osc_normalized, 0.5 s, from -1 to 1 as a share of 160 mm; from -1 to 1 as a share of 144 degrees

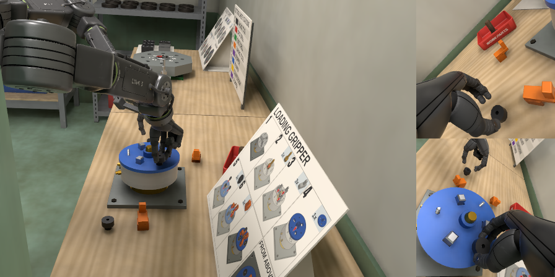R 520 -42 979, -7 -17 -98, 45 87 -18, 21, tips 12 23 104, 20 57 105, 5 56 105, -8 34 52, -17 33 47. L 487 241 912, 0 0 -100, -100 0 0, 34, tips 12 -16 104, 19 -62 105, 5 -63 105, -8 -34 55, -18 -33 50. Base. Camera 538 -916 1447, 10 90 -43, 99 -7 7

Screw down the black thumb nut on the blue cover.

[0.003, -0.003, 0.001, 0.001, 0.002, -0.431, 0.83, 0.000, 0.000, 0.000, 0.000, 0.000, 0.000, 0.000, 0.000, 0.000, 0.001, -0.001, -0.015, -0.006, 0.001, -0.018, 0.002, 0.000, -0.001, 0.000, 0.000, 0.000, 0.15, 0.000, 0.000, 0.000, 0.000, 0.000, 0.000, 0.000, 0.000, 0.000, 0.000, 0.000, 0.000, 0.000, 0.000, 0.000, 0.000, 0.000, 0.000]
